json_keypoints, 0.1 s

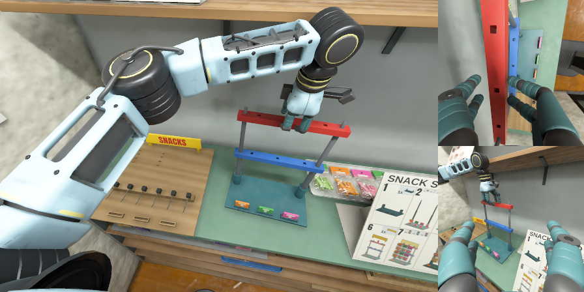R 331 -379 382, 74 67 -5, 67 -74 0, 112, tips 19 -66 131, 19 66 131, -19 66 131, -19 -66 131. L 535 -27 359, 19 2 -98, -98 -10 -20, 42, tips 18 2 128, 19 -56 131, -19 -56 131, -19 1 127. Base. Head 20 46. Camera 128 25 664, 65 24 -72, 34 -94 0
{"right": {"points": [242.2, -459.5, 388.4, 287.2, -330.4, 381.9, 375.3, -428.3, 382.0], "thumb": [18.7, -65.9, 131.3], "index": [18.6, 65.8, 131.1], "middle": [-18.6, 66.4, 131.0], "ring": [-18.6, -66.2, 131.0]}, "left": {"points": [511.3, -30.4, 476.8, 504.5, -30.7, 353.1, 564.6, -24.3, 365.1], "thumb": [18.2, 1.9, 127.9], "index": [18.6, -55.9, 131.3], "middle": [-18.6, -56.1, 130.8], "ring": [-18.6, 1.2, 126.8]}, "base": [0.0, 0.0, 0.000], "head": [0.348, 0.804]}

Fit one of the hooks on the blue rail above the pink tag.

{"right": {"points": [241.8, -459.4, 388.5, 286.9, -330.3, 381.9, 375.0, -428.2, 382.2], "thumb": [18.7, -66.2, 130.6], "index": [18.6, 66.1, 130.5], "ring": [-18.6, -66.1, 131.0]}, "left": {"points": [482.7, -32.6, 495.3, 475.9, -32.9, 371.6, 535.9, -26.5, 383.6], "thumb": [18.2, 2.3, 128.6], "index": [18.6, -56.9, 130.8], "middle": [-18.6, -56.4, 130.9], "ring": [-18.6, 1.0, 126.1]}, "base": [0.0, -0.1, 0.000]}
